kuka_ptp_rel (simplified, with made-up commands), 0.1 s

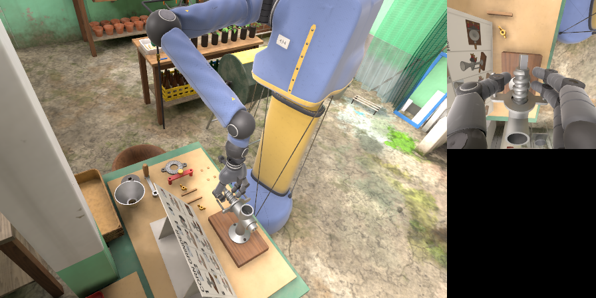R joints 95 7 -110 96 -68 2 16, 699 143 1048, 1 3 -100, -95 30 0, 41, tips 0 -32 176, 15 31 178, -15 31 178. Torso joints 917. Base. Camera 1257 466 1964, -57 -39 -72, -64 76 9

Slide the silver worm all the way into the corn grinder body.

GRIP(31.4)
SET_thumb({thumb_x 0.0, thumb_y 1.6, thumb_z 0.0})
